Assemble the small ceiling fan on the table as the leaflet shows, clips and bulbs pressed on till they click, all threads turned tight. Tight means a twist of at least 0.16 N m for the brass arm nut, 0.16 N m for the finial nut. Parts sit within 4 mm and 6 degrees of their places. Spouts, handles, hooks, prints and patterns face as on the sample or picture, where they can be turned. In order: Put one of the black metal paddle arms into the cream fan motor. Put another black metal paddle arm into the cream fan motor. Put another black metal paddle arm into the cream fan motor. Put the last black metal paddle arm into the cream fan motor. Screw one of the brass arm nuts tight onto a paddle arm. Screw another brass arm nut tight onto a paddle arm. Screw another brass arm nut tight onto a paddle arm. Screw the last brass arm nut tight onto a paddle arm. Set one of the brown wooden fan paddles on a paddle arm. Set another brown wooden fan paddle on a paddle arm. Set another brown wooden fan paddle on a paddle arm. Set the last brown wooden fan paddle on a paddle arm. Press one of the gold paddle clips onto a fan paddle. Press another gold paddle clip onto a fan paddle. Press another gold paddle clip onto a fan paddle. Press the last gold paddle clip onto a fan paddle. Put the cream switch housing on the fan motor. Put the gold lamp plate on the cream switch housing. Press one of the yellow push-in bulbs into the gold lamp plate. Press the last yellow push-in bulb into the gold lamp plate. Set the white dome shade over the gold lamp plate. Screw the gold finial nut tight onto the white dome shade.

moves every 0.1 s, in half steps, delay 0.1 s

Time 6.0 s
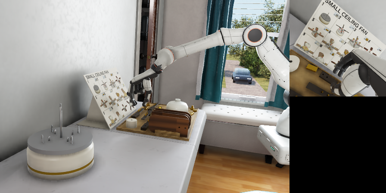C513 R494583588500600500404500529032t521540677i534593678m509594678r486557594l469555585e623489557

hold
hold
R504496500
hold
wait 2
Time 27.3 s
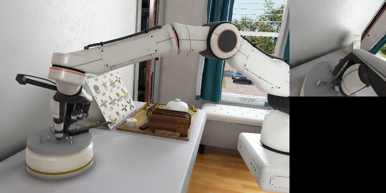C513 R434573450481597515491483598013t521549677i534583679m509584678r486557594l469556585e550497440

Rt501508498i499495499m500497499r500500498l501500499
Rt500501500i500499500m500499500r500499500l501500500
Rm500499500
Rm500500501r500500501
hold
R507498502
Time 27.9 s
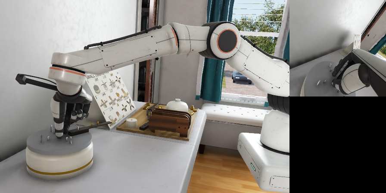C513 R434573450481597515491483598007t522553677i534580678m509581678r486557594l470556585e550497440

R513498501
R519498499
R520498496i500499499
R522496496
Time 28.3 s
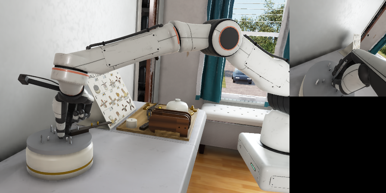C513 R435573450481597516491483598009t522552677i534583679m509581678r486557594l470556585e551494440

R524498495i499495498
R523498498i498492497
R518498497i498491497
R512498497i498491497m500503501
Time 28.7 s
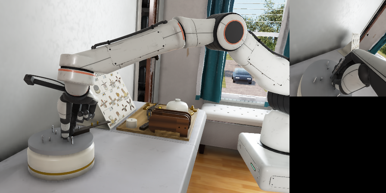C513 R439573449480597515491483598008t522552677i535585679m509578677r486557594l470556585e554490440

Ri498491497m500504502
Ri498490497m500505502
R504498500
R506498500i498489497m500506502
R520498496m500507503
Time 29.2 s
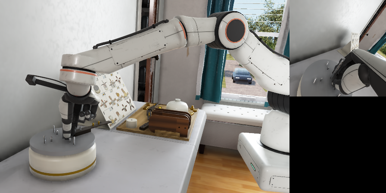C513 R440573449481597515491483598007t522552677i534584679m509578677r486557594l470556585e555490440

R536498494500500500500i498488497
R553498492i498488496m500508503
R561498491i498487496
R559500487i499494497
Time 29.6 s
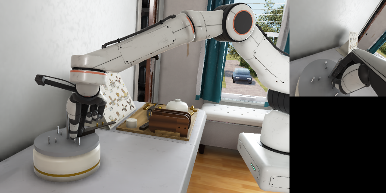C513 R447573447480597515491483598002t524556676i532574676m509584679r486557594l470556585e559485440

R558502488t497495501i501505501m500497499
R555498491t499499500i502508502m500496498
R555496493i501507503m500496499
R556496491m500498499
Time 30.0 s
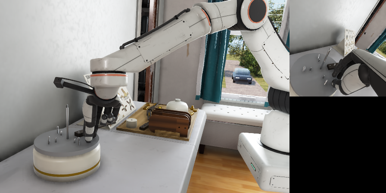C513 R459573445480597515491483598007t521552677i533578677m509582678r486557594l470556585e566477440

R555498491i500501501m500499500
R555500491
R555498491
R556498491
